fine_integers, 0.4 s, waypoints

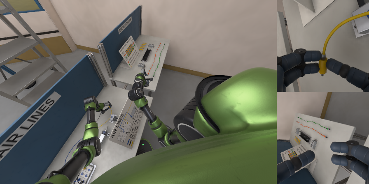R 517 -308 400, 45 -68 -57, -69 14 -71, 24, tips 0 -21 129, 12 20 130, -12 20 131. L 563 56 90, 5 -69 -72, -22 69 -69, 7, tips 0 13 127, 12 -10 129, -12 -11 131. Base. Camera 97 -31 949, 49 -24 -84, -44 -90 0
51725,-30776,39972,-14489,23496,-14353,2391,0,-2103,12911,1151,1992,13041,-1152,2004,13102,56307,5577,9001,3554,-28561,11652,684,0,1306,12746,1152,-1037,12927,-1151,-1140,13060,0,0,0

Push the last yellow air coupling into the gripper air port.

51728,-30784,39960,-14490,23496,-14361,2409,0,-2082,12899,1152,2000,13033,-1151,2012,13094,54256,5496,10189,9110,-24339,14861,0,0,731,12383,1151,-676,12767,-1151,-478,12670,4,-11,-5
